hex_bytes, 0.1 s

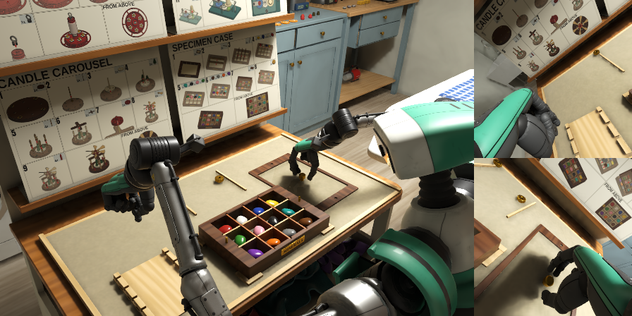R 205 672 1071, 0 100 1, -72 0 70, 32, tips 15 23 124, 24 70 125, 6 70 125, -10 40 66, -22 39 60. L -194 523 665, -1 100 -1, 71 0 -70, 0, tips 21 -44 80, 18 -48 125, 6 -43 75, -10 -40 66, -22 -39 60. Base. Camera 709, 0 50 87, 100 -1 0

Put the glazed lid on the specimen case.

7FD7FD810800800800AAC800800800800800800800800800800800800800800800800800800800800800FFF800800800800800800800800800800800800800800800800800800
